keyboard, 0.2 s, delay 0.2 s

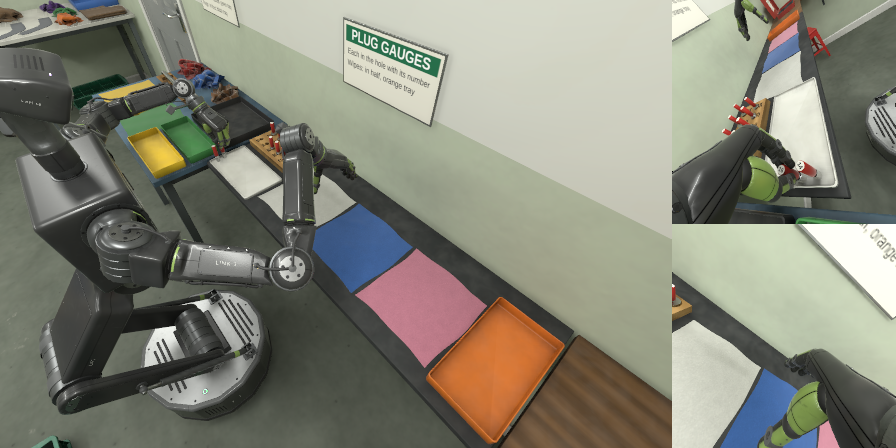R -24 616 702, 0 100 0, 77 0 64, 96, tips 15 -12 123, 21 106 124, 4 106 125, -13 107 122, -28 104 102. L -465 725 1052, -1 100 0, -90 -1 43, 6, tips 16 -35 125, 24 -54 125, 6 -58 126, -10 -40 59, -21 -40 53. Base. Camera 794, -1 75 66, 100 1 0

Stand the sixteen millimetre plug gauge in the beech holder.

L> r24 x6 thumb -1 0 0 index 0 1 0 ring 0 -1 -1 little 0 -1 -1
